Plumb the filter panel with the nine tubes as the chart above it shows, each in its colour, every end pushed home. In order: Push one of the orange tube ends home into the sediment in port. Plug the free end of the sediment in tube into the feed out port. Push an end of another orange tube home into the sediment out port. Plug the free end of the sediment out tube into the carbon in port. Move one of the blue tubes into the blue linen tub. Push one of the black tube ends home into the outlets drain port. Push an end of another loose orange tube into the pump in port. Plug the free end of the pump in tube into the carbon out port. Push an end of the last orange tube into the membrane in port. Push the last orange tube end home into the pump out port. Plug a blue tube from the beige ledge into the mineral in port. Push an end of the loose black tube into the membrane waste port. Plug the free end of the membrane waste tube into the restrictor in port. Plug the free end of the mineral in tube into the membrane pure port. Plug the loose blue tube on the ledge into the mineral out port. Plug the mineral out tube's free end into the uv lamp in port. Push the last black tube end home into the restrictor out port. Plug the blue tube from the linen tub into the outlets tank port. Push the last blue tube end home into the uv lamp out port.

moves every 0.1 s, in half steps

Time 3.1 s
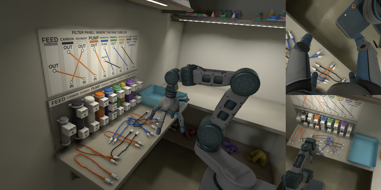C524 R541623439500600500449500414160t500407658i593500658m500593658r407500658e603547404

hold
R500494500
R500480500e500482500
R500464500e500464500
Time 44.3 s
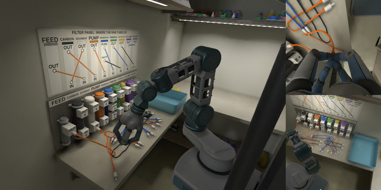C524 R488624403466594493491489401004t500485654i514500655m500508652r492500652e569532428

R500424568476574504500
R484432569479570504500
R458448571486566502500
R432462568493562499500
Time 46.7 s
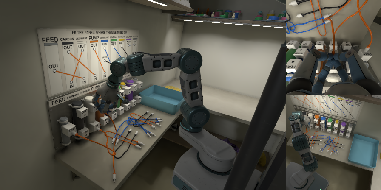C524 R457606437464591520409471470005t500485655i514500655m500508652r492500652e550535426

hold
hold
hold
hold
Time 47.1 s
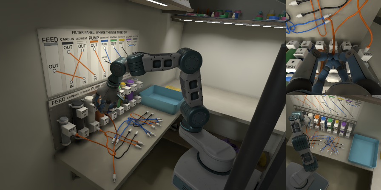C524 R457606437464591520409471470005t500485655i514500655m500508652r492500652e550535426

hold
hold
hold
hold
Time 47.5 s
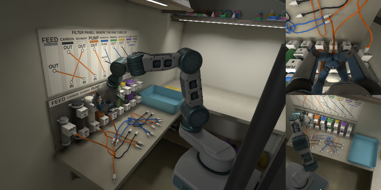C524 R457606437464591520409471470005t500485655i514500655m500508652r492500652e550535426

hold
hold
hold
hold
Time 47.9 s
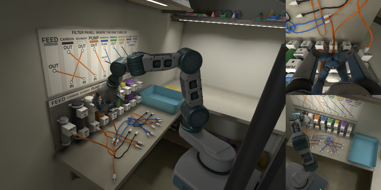C524 R457606437464591520409471470005t500485655i514500655m500508652r492500652e550535426

hold
hold
hold
hold
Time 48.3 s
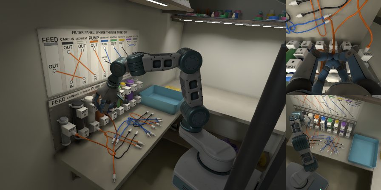C524 R457606437464591520409471470005t500485655i514500655m500508652r492500652e550535426

hold
hold
hold
hold
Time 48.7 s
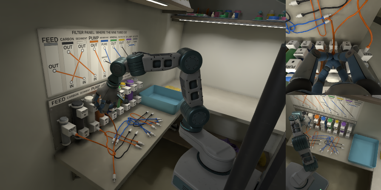C524 R457606437464591520409471470005t500485655i514500655m500508652r492500652e550535426

hold
hold
hold
hold
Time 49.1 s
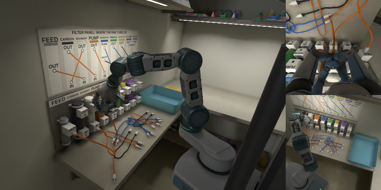C524 R457606437464591520409471470005t500485655i514500655m500508652r492500652e550535426

hold
hold
hold
hold
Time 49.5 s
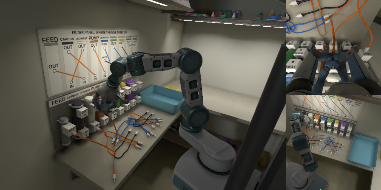C524 R457606437464591520409471470005t500485655i514500655m500508652r492500652e550535426

hold
hold
hold
hold
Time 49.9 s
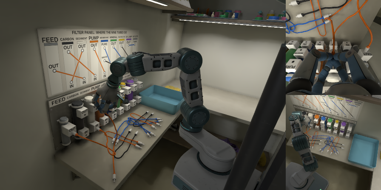C524 R457606437464591520409471470005t500485655i514500655m500508652r492500652e550535426

hold
R497498500498500499500
R494498501
R492498504498496496500
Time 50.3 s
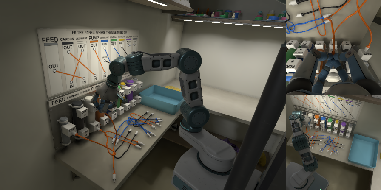C524 R456606437465592519409472470005t500485655i514500655m500508652r492500652e549535426

R490496503498496493500
R489496504496496495500
R489498504
R491500508
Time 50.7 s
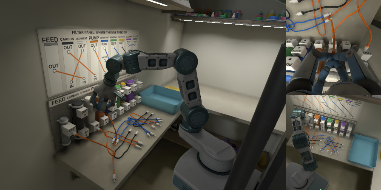C524 R454605438467593517409474468005t500485655i514500655m500508652r492500652e546536426

R491498508
R491498505t500520488i470500478m500476482r524500482
R494498505t500515492i477500485m500483488r517500488
Rt500518489i472500480m500478484r522500484
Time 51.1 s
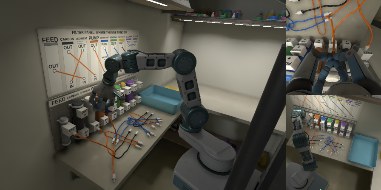C524 R453605438468593517409474468005t500485655i514500655m500509652r491500652e545536426

R495498504t500522486i468500475m500473479r527500479
Rt500525483i463500470m500469474r531500474
Rt500528480i460500465m500466469r534500469
Rt500531477i457500459m500463464r537500464
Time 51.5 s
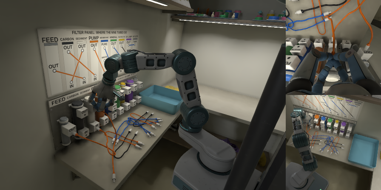C524 R452605438468593517409474468004t500485655i514500655m500508652r492500652e544536426

hold
hold
R499498502502500501500
R499498502507500513500
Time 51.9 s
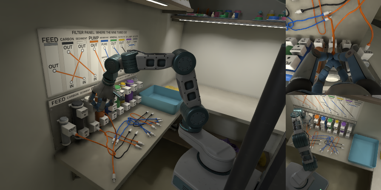C524 R452606438467593518409473468004t500485655i514500655m500508652r492500652e544536426

R500500500516500525500
R502498501518500532500
R500496500518500532500
R499496502518500532500
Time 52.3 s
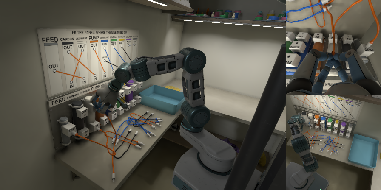C524 R453606438448581528416459463004t500485655i514500655m500508652r492500652e553534425

R498498503520502533500
R496498505520502533500
R495498506520500533500
R495498506519500535500
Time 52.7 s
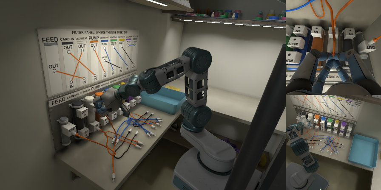C524 R453606438432563538427447457005t500484655i514500655m500508652r492500652e558533424

R494498508519502535500e491512488
R494500508520502533500
R492500507520500533500
R486496512
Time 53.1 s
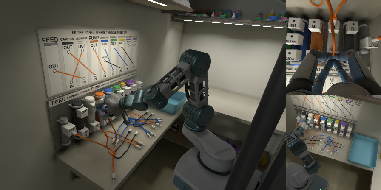C524 R454606438421542545439439450005t500484655i515500655m500508652r492500652e555535420

R478494518504500508500
R476492522498500499500
R477498520496502495500
R487504510495500491500t500525481i462500463r537500464
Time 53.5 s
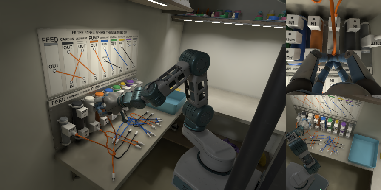C524 R452604439422545544437440451000t500490652i509500652m500508652r492500651e555535421

R487502510493500489500i462500464r537500465
Rt500494506i505500506m500506506r494500506
Ri505500505
R496502502500500500500t500496505i504500505
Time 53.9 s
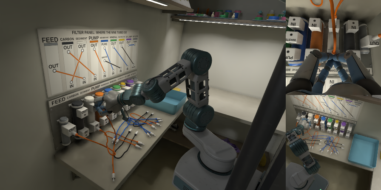C524 R452604439424549542435441452006t500485657i510500655m500510654r491500654e557534422

Rt500502501i501500503m500503504r497500504
R491506505t500505500i499500502m500501503r499500503
Rt500506499i498500501m500500502
Rt500501499i497500501m500499502r501500502
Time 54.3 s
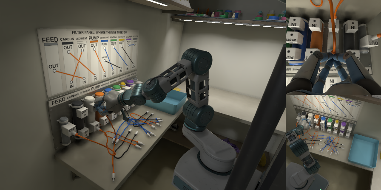C524 R453604439424549542435441452005t500486659i510500657m500510656r490500656e557534423

Ri496500500m500498501r502500501
Ri495500500m500497501r503500501
R488508509i500500499m500501501r499500501
R489508507t500489499i518500498m500516500r484500500
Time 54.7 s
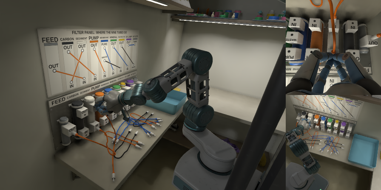C524 R453604438424549542435440453006t500485658i511500658m500510657r491500657e558534423

R492508504t500485500i520500499m500520500r480500500
R498506503t500486500i520500499m500521501r479500501
R503500500i513500500m500521503r478500503
R504496501t500498500i504500500m500519503r480500504
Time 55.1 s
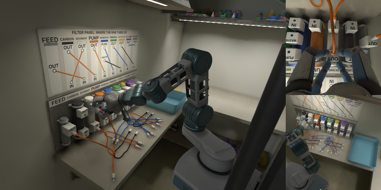C524 R453604438424549542435441452040t500470658i532500657m500530657r473500656e558534422

R506498499i499500500m500509501r484500502
R508500496m500499500r496500501
R509502495500502503500t500503500m500498500r501500500
R506508495503502510500i497500500m500495500r505500500
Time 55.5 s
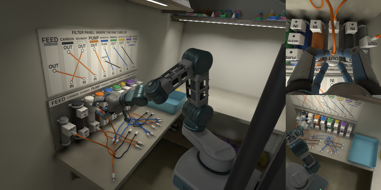C524 R455604438424548543436440453042t500472658i530500657m500533657r465500658e559534422

R502518497506504515500t500502500m500495500r505500500
R503522500508506516500m500495500r505500500
R502520497506504518500m500496500r505500500
R502514497505502514500t500502499i497500499m500497499r504500499
